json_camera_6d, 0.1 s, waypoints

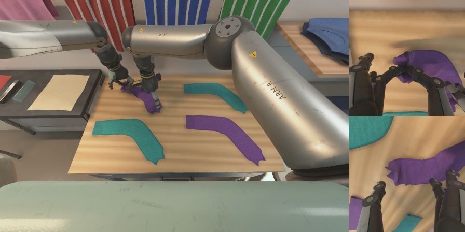R -112 -93 680, 0 53 85, -51 -73 46, 102, tips 0 -60 151, 23 87 141, 0 60 152, -23 86 141. L -270 -175 733, -1 32 95, 100 6 -1, 1, tips 0 10 142, 23 -77 145, 0 -9 143, -23 -77 145. Base. Head 0 57. Camera 1390, 0 -54 -84
{"right": {"position": [-0.112, -0.093, 0.680], "rotation": [-0.861, 0.431, -0.268, -0.508, -0.728, 0.461], "gripper": 0.102, "thumb": [0.000, -0.060, 0.151], "index": [0.023, 0.087, 0.141], "middle": [0.000, 0.060, 0.152], "ring": [-0.023, 0.086, 0.141]}, "left": {"position": [-0.270, -0.175, 0.733], "rotation": [0.064, -0.946, 0.319, 0.998, 0.065, -0.009], "gripper": 0.001, "thumb": [0.000, 0.010, 0.142], "index": [0.023, -0.077, 0.145], "middle": [0.000, -0.009, 0.143], "ring": [-0.023, -0.077, 0.145]}, "base": [0.000, 0.000, 0.000], "head": [0.001, 1.002]}

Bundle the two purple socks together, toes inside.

{"right": {"position": [-0.112, -0.093, 0.680], "rotation": [-0.858, 0.436, -0.272, -0.514, -0.725, 0.459], "gripper": 0.126, "thumb": [0.000, -0.077, 0.145], "index": [0.023, 0.099, 0.132], "middle": [0.000, 0.075, 0.147], "ring": [-0.023, 0.099, 0.132]}, "left": {"position": [-0.270, -0.175, 0.733], "rotation": [0.071, -0.947, 0.312, 0.997, 0.071, -0.013], "gripper": 0.000, "thumb": [0.000, -0.013, 0.128], "index": [0.023, -0.078, 0.145], "middle": [0.000, 0.026, 0.120], "ring": [-0.023, -0.078, 0.145]}, "base": [0.000, 0.000, 0.000], "head": [0.001, 1.000]}
